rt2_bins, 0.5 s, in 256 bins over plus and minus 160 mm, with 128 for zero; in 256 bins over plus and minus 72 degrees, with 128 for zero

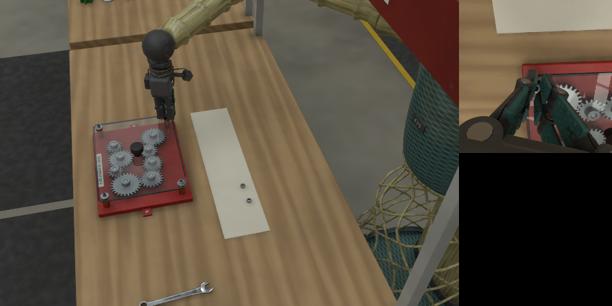R 823 -319 76, -1 0 -100, 32 95 0, 8. Base. Camera 904 879 1090, -16 -69 -71, -98 22 0

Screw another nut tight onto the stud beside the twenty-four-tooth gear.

0 128 128 128 127 128 44 255 128 128 128
